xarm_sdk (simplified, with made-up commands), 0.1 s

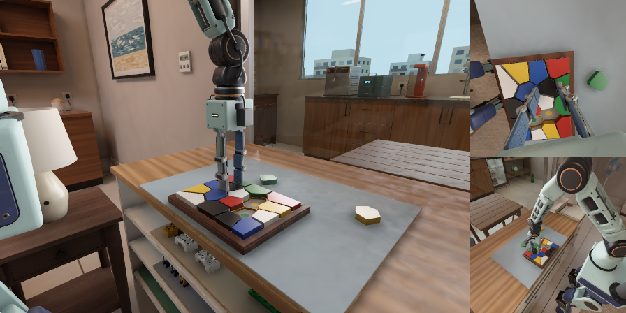R 447 84 59, 0 0 -100, 98 18 0, 43. Base. Camera 105 -328 271, 62 73 -29, 76 -66 -2
arm.set_servo_cartesian([447.1, 83.9, 58.9, -179.9, 0.0, 100.3])
arm.set_gripper_position(267)
base.move(0.0, 0.0, 0.0)

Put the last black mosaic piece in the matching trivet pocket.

arm.set_servo_cartesian([447.0, 84.0, 58.8, -179.9, 0.0, 100.4])
arm.set_gripper_position(309)
base.move(-0.1, 0.0, 0.0)
